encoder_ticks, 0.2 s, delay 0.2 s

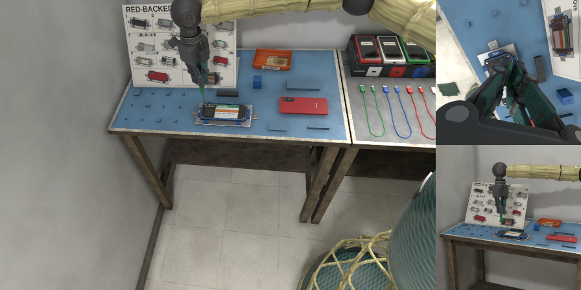R joints 89 23 93 79 88 93 55, 863 -17 964, 0 -1 -100, 2 -100 1, 6. Torso joints 632. Base. Camera 271 425 1585, 46 -37 -81, -72 -69 -9
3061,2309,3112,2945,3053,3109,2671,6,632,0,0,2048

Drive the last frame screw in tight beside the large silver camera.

3063,2309,3111,2944,3058,3110,2123,0,630,0,0,2048
